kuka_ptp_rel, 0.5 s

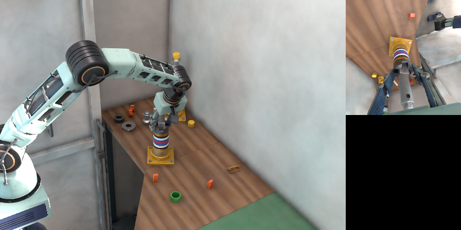R joints 28 38 32 89 7 56 -91, 579 59 161, 4 42 -91, -100 9 0, 57. Torso joints 332. Base. Camera -77 -1026 1092, 45 69 -57, 85 -52 4

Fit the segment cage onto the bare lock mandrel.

PTP_REL {A1 0.07, A2 -0.01, A3 0.03, A4 -0.01, A5 0.03, A6 0.06, A7 -0.03}
GRIP(68.1)
